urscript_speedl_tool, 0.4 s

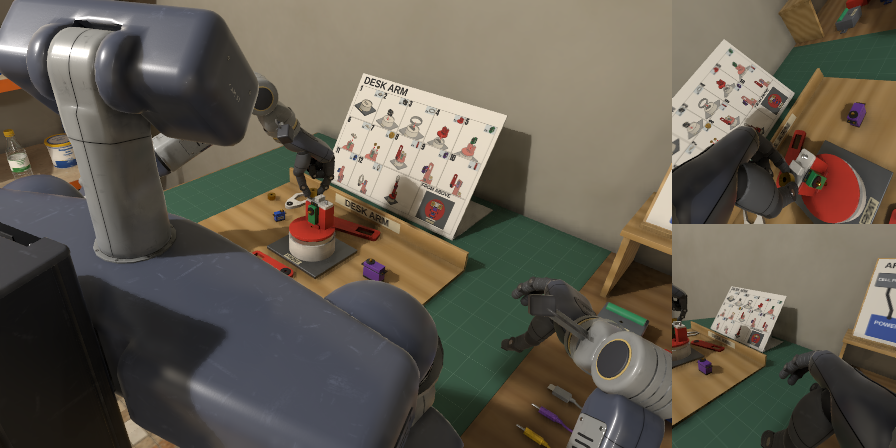R 279 507 536, -35 80 49, 44 -33 84, 68, tips 15 5 124, 24 89 125, 6 88 125, -10 40 66, -22 39 59. L -31 511 912, -4 100 1, -94 -3 -34, 4, tips 17 -33 124, 16 -61 124, 7 -44 70, -10 -40 62, -21 -39 56. Base. Camera 657, 2 55 84, 100 -3 0

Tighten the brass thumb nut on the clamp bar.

speedl(in_tool([0.000, 0.000, 0.000, 0.00, 0.00, 0.00]), a=5) # right
rq_move(74) # right
set_thumb([0.000, 0.000, 0.000]) # right
set_index([0.000, 0.000, 0.000]) # right
set_middle([0.000, 0.000, 0.000]) # right
set_ring([0.000, 0.000, 0.000]) # right
set_little([0.000, 0.000, 0.000]) # right
speedl(in_tool([-0.001, 0.000, 0.001, 0.00, 0.00, -0.60]), a=5) # left
rq_move(243) # left
set_thumb([0.001, 0.028, 0.011]) # left
set_index([-0.005, -0.031, 0.010]) # left
set_middle([0.000, 0.000, 0.003]) # left
set_ring([0.000, 0.000, 0.003]) # left
set_little([-0.002, 0.000, 0.005]) # left
set_base([0.000, 0.000, 0.000])
